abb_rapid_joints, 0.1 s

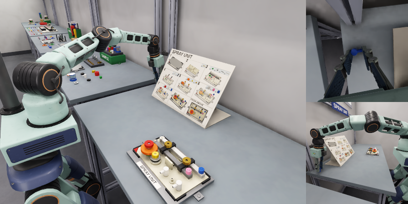R joints -39 76 -50 40 50 65 -1, 721 291 33, 22 3 -98, 17 -98 1, 29. Torso joints 380. Base. Camera 15 -713 525, 48 74 -47, 84 -55 -1
MoveAbsJ [-39.3,76.1,-50.4,40.1,49.5,64.8,-1.1], vmax, fine, tool0;
g_MoveTo 29.5;
Set_torso [380.3];
Set_base [0.0,0.0,0.0];

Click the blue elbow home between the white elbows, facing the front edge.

MoveAbsJ [-39.4,75.3,-50.5,40.2,49.2,65.4,-1.1], vmax, fine, tool0;
g_MoveTo 0.0;
